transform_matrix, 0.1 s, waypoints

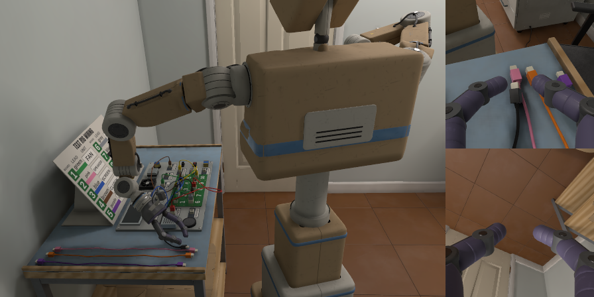R 322 -253 231, 17 4 -98, -26 97 0, 26, tips 0 -21 146, 0 21 147. L 15 423 50, -53 -64 -55, -82 56 15, 23, tips 0 20 146, 0 -20 147. Base. Camera -842 430 772, 88 -16 -45, -20 -98 -5
right matrix: -0.951 -0.259 0.171 0.322 -0.256 0.966 0.041 -0.253 -0.176 -0.005 -0.984 0.231; gripper: 0.026; thumb: 0.000 -0.021 0.146; index: 0.000 0.021 0.147
left matrix: -0.215 -0.817 -0.535 0.015 -0.529 0.558 -0.639 0.423 0.821 0.146 -0.553 0.050; gripper: 0.023; thumb: 0.000 0.020 0.146; index: 0.000 -0.020 0.147
base: 0.000 0.000 0.000

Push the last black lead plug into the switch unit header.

right matrix: -0.949 -0.260 0.177 0.322 -0.255 0.966 0.050 -0.253 -0.184 0.002 -0.983 0.231; gripper: 0.027; thumb: 0.000 -0.022 0.146; index: 0.000 0.022 0.147
left matrix: -0.223 -0.808 -0.545 0.015 -0.523 0.571 -0.632 0.423 0.822 0.144 -0.550 0.050; index: 0.000 -0.019 0.147
